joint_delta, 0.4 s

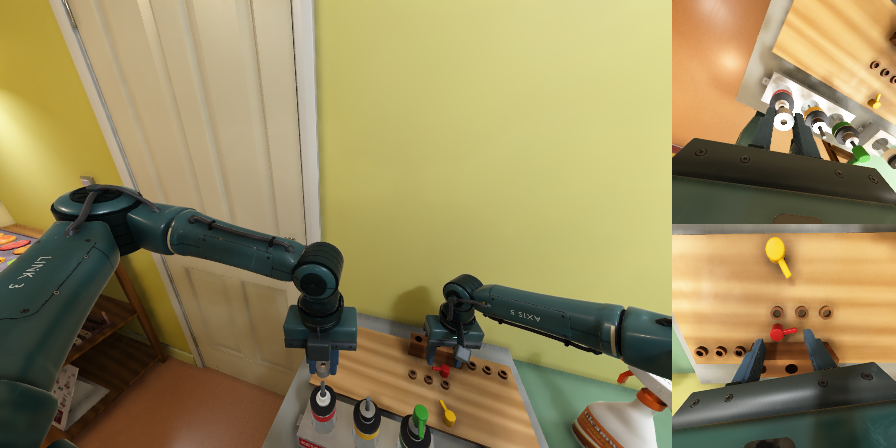R joints 87 20 -111 71 -85 68 39, 536 -110 61, -1 0 -100, -22 98 0, 53. L joints 105 41 -107 125 95 -78 97, 354 129 193, 1 0 -100, 26 -97 0, 25. Torso joints 330. Base. Camera 117 28 589, 86 28 -42, 31 -95 0

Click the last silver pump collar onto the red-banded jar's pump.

L477495484521462518530487 B500500500
